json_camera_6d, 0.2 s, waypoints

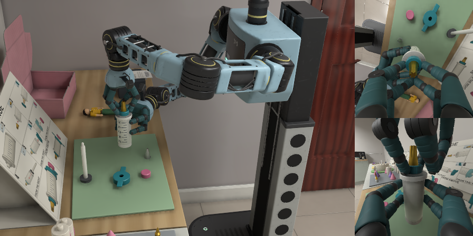R -163 20 1426, -43 44 -79, -90 -24 36, 36, tips 19 -26 131, 19 25 130, -19 25 130, -19 -26 131. L -173 -33 1408, -2 87 50, -89 21 -41, 26, tips 19 21 131, 19 -22 131, -19 -6 126, -19 6 127. Base. Camera 851, 2 -87 -50
{"right": {"position": [-0.163, 0.020, 1.426], "rotation": [0.030, -0.867, -0.498, -0.904, -0.236, 0.357], "gripper": 0.036, "thumb": [0.019, -0.026, 0.131], "index": [0.019, 0.025, 0.130], "middle": [-0.019, 0.025, 0.130], "ring": [-0.019, -0.026, 0.131]}, "left": {"position": [-0.173, -0.033, 1.408], "rotation": [0.459, 0.451, -0.765, -0.888, 0.214, -0.407], "gripper": 0.026, "thumb": [0.019, 0.021, 0.131], "index": [0.019, -0.022, 0.131], "middle": [-0.019, -0.006, 0.126], "ring": [-0.019, 0.006, 0.127]}, "base": [0.000, 0.000, 0.000]}

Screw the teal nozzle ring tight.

{"right": {"position": [-0.163, 0.020, 1.426], "rotation": [0.029, -0.866, -0.499, -0.905, -0.235, 0.355], "gripper": 0.021, "thumb": [0.019, 0.003, 0.119], "index": [0.019, -0.018, 0.104], "middle": [-0.019, -0.018, 0.104], "ring": [-0.019, 0.017, 0.107]}, "left": {"position": [-0.170, -0.034, 1.410], "rotation": [0.273, 0.484, -0.831, -0.962, 0.120, -0.246], "gripper": 0.011, "thumb": [0.019, 0.001, 0.124], "index": [0.019, 0.007, 0.118], "middle": [-0.019, 0.006, 0.120], "ring": [-0.019, -0.006, 0.120]}, "base": [0.000, 0.000, 0.000]}
